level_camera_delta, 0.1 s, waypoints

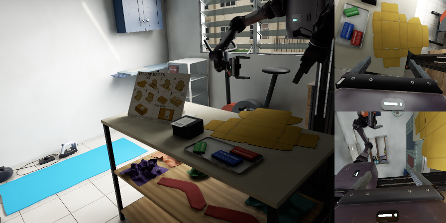R 456 279 1509, 62 0 -78, 1 100 0, 110. L 511 231 991, -22 90 37, 67 -14 73, 110. Base. Camera 1337, -3 32 95, 100 9 0

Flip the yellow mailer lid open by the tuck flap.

R501528500500500501500 L501529501499500501500 B500500500
